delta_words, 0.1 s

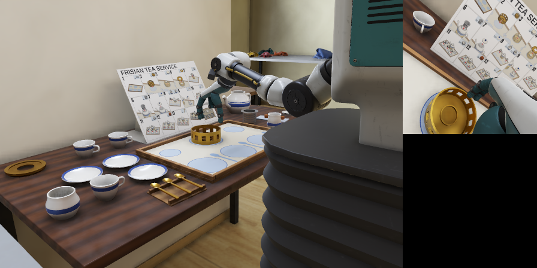R 27 299 1165, 0 100 0, -73 0 69, 77, tips 15 1 125, 23 92 125, 6 95 126, -10 40 66, -21 39 60. Base. Camera 396, -1 30 96, 100 2 0

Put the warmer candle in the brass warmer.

R right 50 up 2 away 11 cw 1 close 16t500506500i500493500m500488500r500500500l500500500 B500500500
